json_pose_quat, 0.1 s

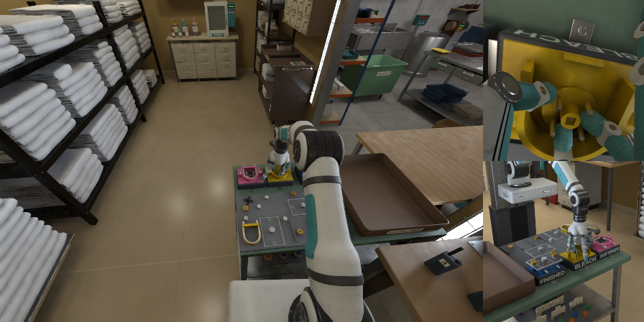R 726 -29 915, 2 -3 -100, -60 -80 2, 30, tips 0 -23 146, 96 -31 143, 14 19 146, -13 17 145, -100 -33 140. Base. Camera 26 185 1673, 72 -2 -70, -2 -100 0
{"arm": {"position": [0.726, -0.029, 0.915], "rotation": [0.014, 0.949, -0.316, 0.013], "gripper": 0.030, "thumb": [0.000, -0.023, 0.146], "index": [0.096, -0.031, 0.143], "middle": [0.014, 0.019, 0.146], "ring": [-0.013, 0.017, 0.145], "little": [-0.100, -0.033, 0.140]}, "base": [0.000, 0.000, 0.000]}

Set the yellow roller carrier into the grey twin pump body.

{"arm": {"position": [0.725, -0.029, 0.923], "gripper": 0.035, "thumb": [0.000, -0.024, 0.146], "index": [0.112, -0.036, 0.130], "middle": [0.015, 0.021, 0.146], "ring": [-0.015, 0.021, 0.147], "little": [-0.113, -0.037, 0.129]}}
